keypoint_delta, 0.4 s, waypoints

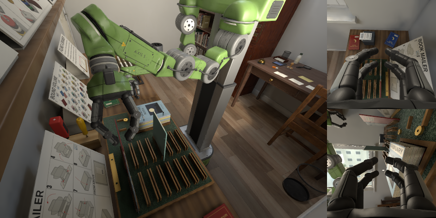R -146 550 741, 40 13 -91, -14 99 8, 15, tips 18 -15 147, 18 16 146, -18 15 147, -18 -15 146. L -84 281 217, 26 74 -62, -92 0 -40, 14, tips 18 15 147, 18 -15 147, -18 -15 146, -18 15 147. Base. Camera 695, 3 66 75, 100 -5 0

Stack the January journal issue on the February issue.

R520483473510480507490462488t500500500i500500500m500500500r500500500 L500500500t500500500i500500500m500500500 B500500500
